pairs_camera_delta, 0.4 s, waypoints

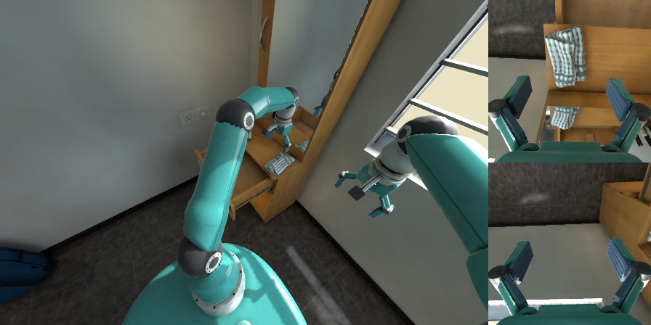R 313 104 462, 0 64 77, -55 -64 53, 96. L 157 -85 764, 0 63 77, -57 -64 52, 96. Camera 1460, 0 -64 -77

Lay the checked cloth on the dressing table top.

done
